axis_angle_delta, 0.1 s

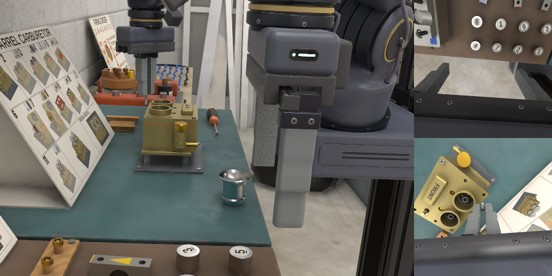R 422 25 945, 0 0 -100, 71 71 0, 8. L 260 587 988, 0 0 -100, 0 -100 0, 110. Base. Camera 331 936 1128, -4 -95 -30, -100 3 5

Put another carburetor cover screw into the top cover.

right position: -0.4 0.8 -0.5; rotation: -0.01 0.01 1.00 8.0; gripper: 0.0
left position: 0.0 0.0 0.0
base: 0.0 0.0 0.0
